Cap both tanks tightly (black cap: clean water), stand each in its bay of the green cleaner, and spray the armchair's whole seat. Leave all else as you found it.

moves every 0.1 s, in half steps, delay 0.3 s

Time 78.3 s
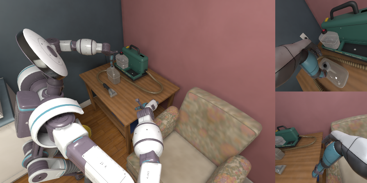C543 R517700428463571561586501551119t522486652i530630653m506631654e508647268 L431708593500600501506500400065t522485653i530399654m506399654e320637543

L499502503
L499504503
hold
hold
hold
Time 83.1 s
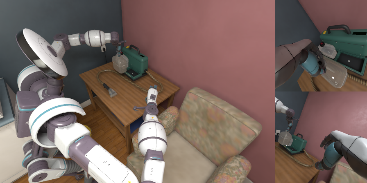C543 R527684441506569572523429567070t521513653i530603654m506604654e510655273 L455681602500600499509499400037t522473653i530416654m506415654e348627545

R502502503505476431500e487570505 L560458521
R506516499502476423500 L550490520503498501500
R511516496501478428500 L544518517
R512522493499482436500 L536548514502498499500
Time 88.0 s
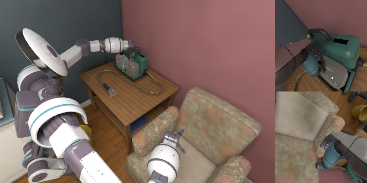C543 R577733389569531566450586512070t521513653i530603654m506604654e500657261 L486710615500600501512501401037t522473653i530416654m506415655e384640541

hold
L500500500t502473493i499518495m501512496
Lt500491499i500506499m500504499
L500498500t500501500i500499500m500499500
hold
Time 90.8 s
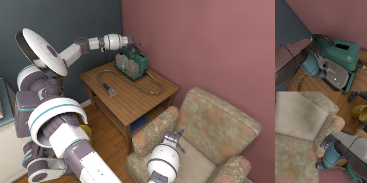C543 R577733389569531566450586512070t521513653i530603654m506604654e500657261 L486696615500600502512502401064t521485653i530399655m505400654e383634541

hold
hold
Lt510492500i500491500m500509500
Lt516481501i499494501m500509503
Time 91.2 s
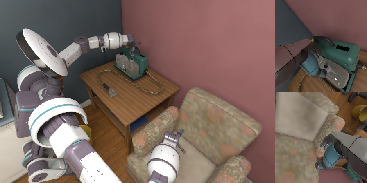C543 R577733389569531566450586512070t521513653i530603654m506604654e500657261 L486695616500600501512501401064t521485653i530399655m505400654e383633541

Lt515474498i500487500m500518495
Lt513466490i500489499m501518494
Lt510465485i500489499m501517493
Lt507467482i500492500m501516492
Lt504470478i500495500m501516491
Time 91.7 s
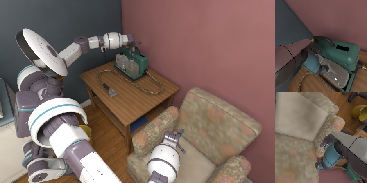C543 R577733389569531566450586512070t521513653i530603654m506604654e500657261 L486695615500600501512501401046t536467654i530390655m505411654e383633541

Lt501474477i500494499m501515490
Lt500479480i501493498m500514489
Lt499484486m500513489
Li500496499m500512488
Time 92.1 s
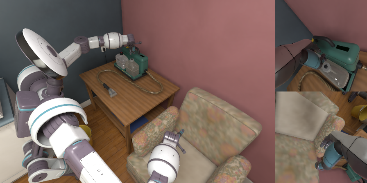C543 R577733389569531566450586512070t521513653i530603654m506604654e500657261 L486695615500600501512501401000t547424633i530377654m507435643e383633541

Lt500495494i500498500m501511487
L499498503t502498496i500498500m500510487
L493490516504506500500i500497499m500509486
L484480532509512500500i500495498m500507487
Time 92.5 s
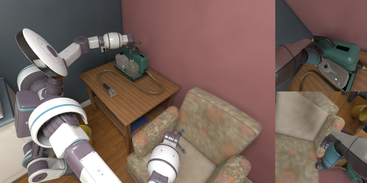C543 R577733389569531566450586512070t521513653i530603654m506604654e500657261 L486695615500600501512501401000t546400611i530369652m507454626e383633541

L466466563512522498500t501500499m500503490
L453456588516530496500t501500499i500498500m500500493e437492515
L441462607519534494500m500499494e428492515
L439480612521536493500t501500499i500499500m500499494e433506515
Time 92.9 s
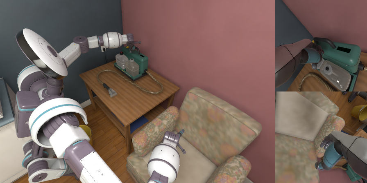C543 R578733389569531566450586512070t521513653i530603654m506604654e500657261 L484692620500600506506506400000t548399608i530365651m507466608e379633542

L441502611522536494500m500498494e437520510
L443534606522536494500m500498495e445534508
L449554600523536492500m500498495
L450574590521534493500m500497495
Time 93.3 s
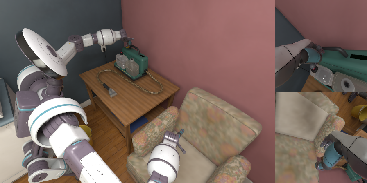C543 R578732389569530566450586512070t521513653i530603654m506604654e500657261 L475685639505599516485517403000t549399607i531363651m507465601e369632544

L460584571518530495500m500497495
L470578553515522494500m500497496
L485564527509512495500m500497496
L494550510m500497496
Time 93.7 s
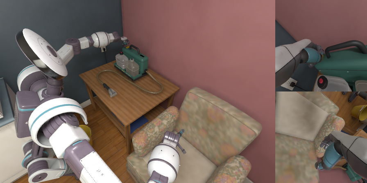C543 R577733389569531566450586512070t521513653i530603654m506604654e500657261 L463697662514595529460532414000t550399607i531362650m507461592e361643546

L500532500m500497496
L500522500m500497496
L498512501i500504502m500496496
L498506501i500507503m500496497
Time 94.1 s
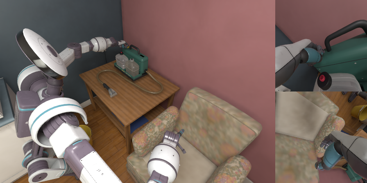C543 R577733389569531566450586512070t521513653i530603654m506604654e500657261 L461708667518593532454537419000t550399607i531362650m507457587e362649545

L498498501i500509504m500496497e504488503
L497484499i500510504
L491462492
L481446479498502501500i499501500
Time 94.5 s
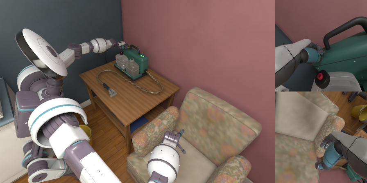C543 R577733389569531566450586512070t521513653i530603654m506604654e500657261 L461710667519592533454538420000t550399607i531361650m507452582e362650545

L462438457499504498500i499494497
L440444435496504497500t500499499i500492497
L427448424496506497500e357472491
L424448419496506497500e362472484
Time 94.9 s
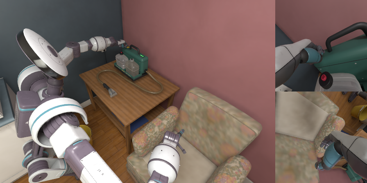C543 R578733389569531566450586512070t521513653i530603654m506604654e500657261 L458701665519593533453538420000t550400607i530371654m507450580e351644546

L423450417494506497500
L426452418494508497500
L428454421495508498500
L434456427495506498500
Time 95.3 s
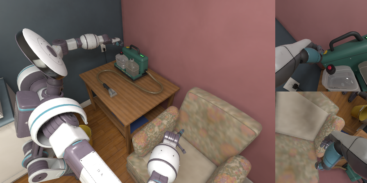C543 R577733389569531566450586512070t521513653i530603654m506604654e500657261 L445692651521592532452538421000t550399607i530363651m507450580e329640545

L447462438495506498500
L460474454
L475486473
L489494488497502499500
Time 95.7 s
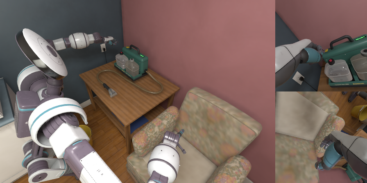C543 R577733389569531566450586512070t521513653i530603654m506604654e500657261 L429681633525593529449538422000t550399607i530363651m507450580e302639537

L498498497
hold
hold
hold
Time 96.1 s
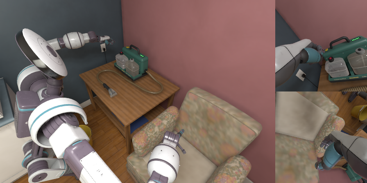C543 R577733389569531566450586512070t521513653i530603654m506604654e500657261 L425678628526593527448537423000t550399607i530363651m507450580e297639535

hold
L502500499
L505502497
L506504494498502501500
L508506493
L509506492497502499500
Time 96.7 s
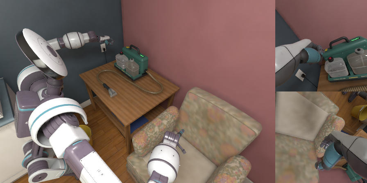C543 R577733389569531566450586512070t521513653i530603654m506604654e500657261 L425678628526593526448537423000t550399607i530363651m507450580e298639535

L513508490496502500500
L515510489497504502500
L516512488497504502500
L516512488496504500500
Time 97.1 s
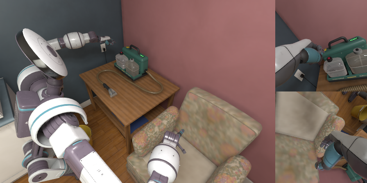C543 R577733389569531566450586512070t521513653i530603654m506604654e500657261 L427679626526593525447535423000t550399607i530363651m507450580e299639535

L517514486496504500500e512510505
L521516484494506501500e512516505
L521518481494506501500e512516505
L523518480494506501500e512512505
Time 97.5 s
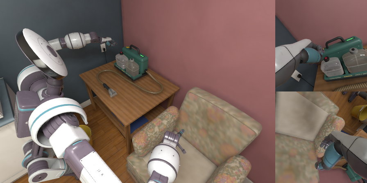C543 R577733389569531566450586512070t521513653i530603654m506604654e500657261 L430681624526594522445533424000t550399607i530363651m507450580e300639536

L525520479494506501500e515512506
L526522476492506502500e517518506
L526524474491508500500e515516506
L525528472491508500500e517518506
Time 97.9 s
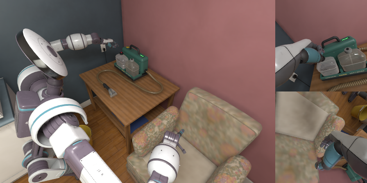C543 R577733389569531566450586512070t521513653i530603654m506604654e500657261 L434685620526595517441529425000t550399607i530363651m507450580e303642537

L527526471491508500500e514522504
L526528469491508500500e514522504
L526534469489508501500e516524505
L525532467488508500500e513526502
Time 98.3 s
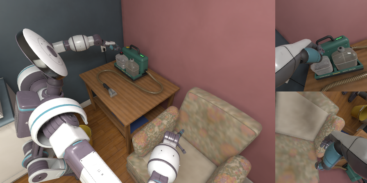C543 R577733389569531566450586512070t521513653i530603654m506604654e500657261 L440690613526596509437524426000t550399607i530363651m507450580e307647538

L524534466488510500500e515530503
L522534465487510498500e512532500
L521536463487508498500e512534500
L519536464487508498500e511534499
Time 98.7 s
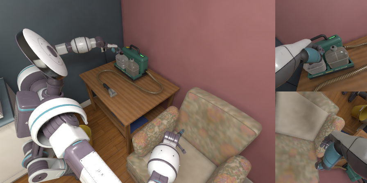C543 R577733389569531566450586512070t521513653i530603654m506604654e500657261 L445696607526597502433519428000t550399607i530363651m507450580e309651539

L518540462486508499500e510540497
L516538463485508497500e510538497
L512540461485510497500e506540494
L509536463486508496500e502542492
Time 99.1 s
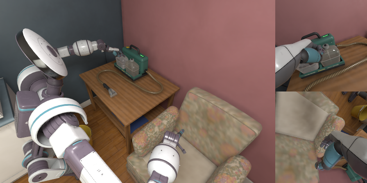C543 R577733389569531566450586512070t521513653i530603654m506604654e500657261 L450704599526596491428513431000t550399607i530363651m507450580e311658539

L504538463485508497500e501544490
L503540464485508497500e501544490
L501538465484508495500e499546487
L498538464484506495500e498548485
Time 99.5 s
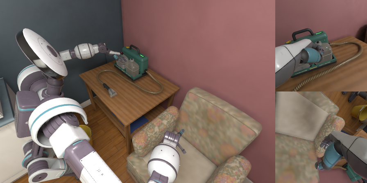C543 R578733389569531566450586512070t521513653i530603654m506604654e500657261 L452711591527594480425508435000t550399607i530363651m507450580e313666538

L493538467485506494500e493544483
L490536469485506494500e490542483
L486534471484506493500e491544480
L483534473484504495500e487544477
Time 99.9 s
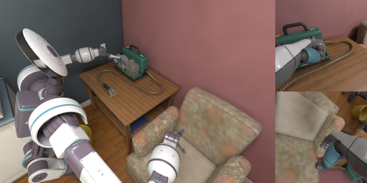C543 R578733389569531566450586512070t521513653i530603654m506604654e500657261 L453719583529590468421503438000t550399607i530363651m507450580e313675535

L479536475485502494500e487542477
L477534476485502494500e484542477
L474530478484502493500e484540475
L470530480485502494500e483540473
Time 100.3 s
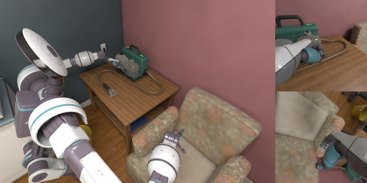C543 R577733389569531566450586512070t521513653i530603654m506604654e500657261 L450726576531585458419501441000t550399607i530363651m507450580e310684531

L468530484487502493500e480536472
L464528486489502492500e477534472
L463526487489500492500e476532470
L463524487488500495500e478532469
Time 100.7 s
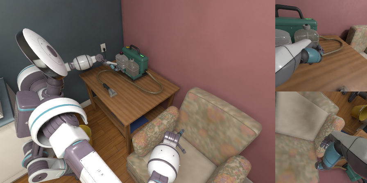C543 R577733389569531566450586512070t521513653i530603654m506604654e500657261 L445733571535579449419498442000t550399607i530363651m507450580e306693526

L460524490488498495500e477528472
L458524491490498494500e474526471
L459522493492498493500e474522471
L458518494492498493500e477520472
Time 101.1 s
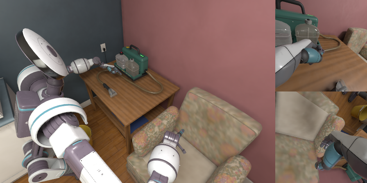C543 R577733389569531566450586512070t521513653i530603654m506604654e500657261 L437738568538573443418498442000t550399607i530363651m507450580e301699519

L456518495493498495500e477518472
L458518494493498495500e477518472
L459516496493498495500e478514473
L460514498494498497500e477512476
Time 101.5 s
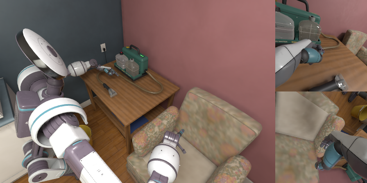C543 R577733389569531566450586512070t521513653i530603654m506604654e500657261 L428742566543566439420498441000t550399607i530363651m507450580e294705511

L461510499495498496500
L462512498495498496500
L464510497496496497500
L467510498496496497500
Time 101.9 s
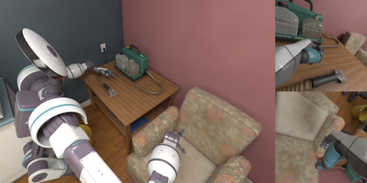C543 R577733389569531566450586512070t521513653i530603654m506604654e500657261 L420745565546563437420498439000t550399607i530363651m507450580e290707507

L468506500496498497500
L472506500496498497500
L475506500
L478504498499500498500
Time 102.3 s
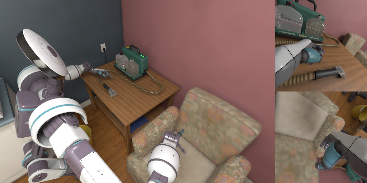C543 R577733389569531566450586512070t521513653i530603654m506604654e500657261 L412747565550559437422499437000t550399607i530363651m507450580e285709501

L481504499499500498500
L486504499
L489502501497498499500
hold
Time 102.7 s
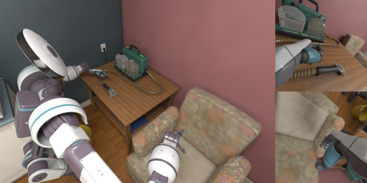C543 R577733389569531566450586512070t521513653i530603654m506604654e500657261 L407748564551558437423499436000t550399607i530363651m507450580e283710499

L497500499500500500500
hold
L500500500
hold
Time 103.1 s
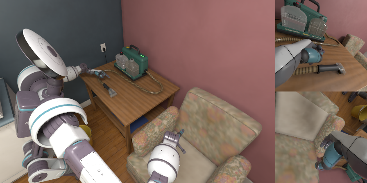C543 R577733389569531566450586512070t521513653i530603654m506604654e500657261 L405748565552557437423499436000t550399607i530363651m507450580e282710498

Lt501503504i500504501m500501503
L504508495t490550540i499540504m500491548
L509518492t476572545m499461571
L515528487t477562532m501456557
L520534482t486540510m500468522
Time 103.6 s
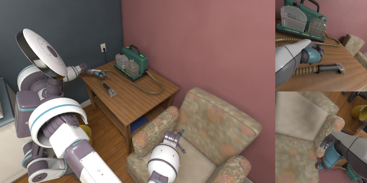C543 R577733389569531566450586512070t521513653i530603654m506604654e500657261 L405748565552557437423499436000t550399607i530365651m507450581e282710498

L520538479t490519502m498483506
L519536480t493510501
L516530484
L513526486
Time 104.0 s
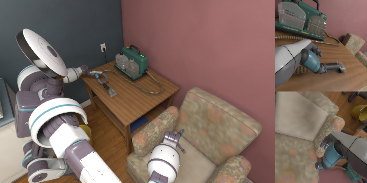C543 R577733389569531566450586512070t521513653i530603654m506604654e500657261 L408753562552557437423499436043t528471653i529403655m507412651e284713497

L509520488
L505512493
L503506496
hold
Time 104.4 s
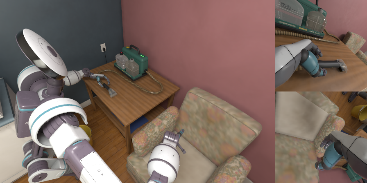C543 R577733389569531566450586512070t521513653i530603654m506604654e500657261 L411760558552557436423499436057t521481654i529403655m506403655e286717495

hold
Lt500497500
Lt500493500i500504500m500504500
Lt500493500i500505500m500505500
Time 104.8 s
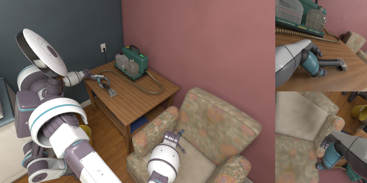C543 R577733389569531566450586512070t521513653i530603654m506604654e500657261 L412762557552557437423499436057t521481654i529403655m506403655e286718494

Lt500495500i500505500m500505500
Lt500495500i500506500m500505500
Li500506500m500505500
Lt500495500i500506500m500505500
Lt500500499i500506500m500505500
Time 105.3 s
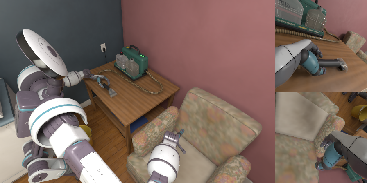C543 R577733389569531566450586512070t521513653i530603654m506604654e500657261 L412762557552557437423499436044t521473654i529408655m506408654e286718494

Li500506500m500505500
Li500506500m500505500
Lt500501500i500501500m500505500
Lm500505500
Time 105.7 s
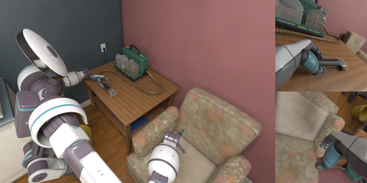C543 R577733389569531566450586512070t521513653i530603654m506604654e500657261 L412762557552557437423499436035t521470654i529415655m506414655e286718494

Lm500505500
Lm500505500
Lm500505500
Lt501492499i500506499m500502499
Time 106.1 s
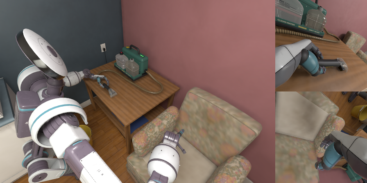C543 R577733389569531566450586512070t521513653i530603654m506604654e500657261 L412762557552557437423499436032t521472653i529418655m506421655e286718494

Lt501482497i500512497m500503498
Lt501482496m500504497
Lt502480495i500512496m500506497
L500492500t502477494i500515495m500507497
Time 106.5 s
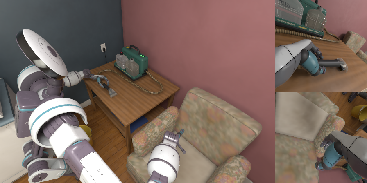C543 R577733389569531566450586512070t521513653i530603654m506604654e500657261 L412762557552557437423499436028t521471653i529420655m506424655e286718494

L500480500t502476493i500516494m500508496
L500460500
L502440499e481468515
L509428495t503474492i499517494
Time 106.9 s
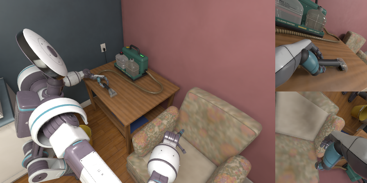C543 R577733389569531566450586512070t521513653i530603654m506604654e500657261 L412761557552557437423499436026t521469653i530420654m506424654e286718494

L517428486m501507498
L534440471501498502500t504471491i500519494m501508497
L555448455502494503500t505467489i500522492m501510496
L571456442504494503500t505466489i500523492m501511496
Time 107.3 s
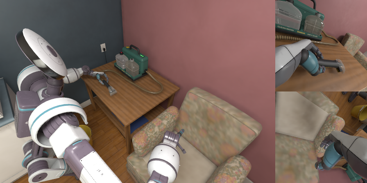C543 R577733389569531566450586512070t521513653i530603654m506604654e500657261 L413749557552558437423499436025t520468653i529420654m505425653e283712497

L578460435504494503500
L582460433504492503500
L582460433505492504500
L581462431505492504500t506465488
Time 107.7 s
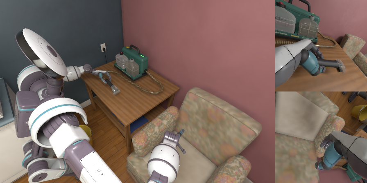C543 R577733389569531566450586512070t521513653i530603654m506604654e500657261 L425739547552560440425499433025t520468653i531421654m506424654e281706500

L582462433505492504500
L582462433505492504500
L583460432505494504500
L583460432504494503500
